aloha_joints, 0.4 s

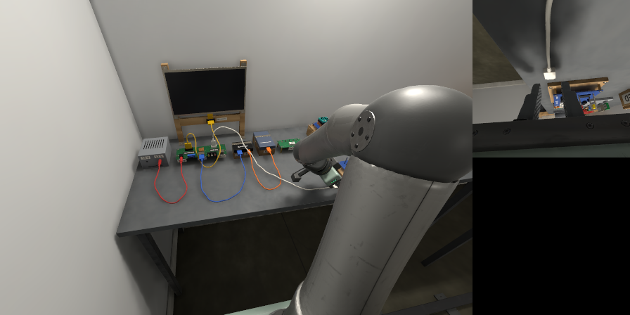R joints 37 13 18 124 -70 48 -59, 416 -298 39, 4 -70 -71, 100 3 3, 28. Torso joints 319. Base. Head -10 40. Camera 16 135 540, 75 -13 -64, -17 -99 0
[0.643, 0.228, 0.308, 2.164, -1.214, 0.840, -1.036, 0.26, 0.319, 0.000, 0.000, 0.000, -0.173, 0.699]

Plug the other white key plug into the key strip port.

[0.632, 0.282, 0.288, 2.168, -1.272, 0.836, -0.952, 0.26, 0.319, 0.000, 0.000, 0.000, -0.174, 0.699]
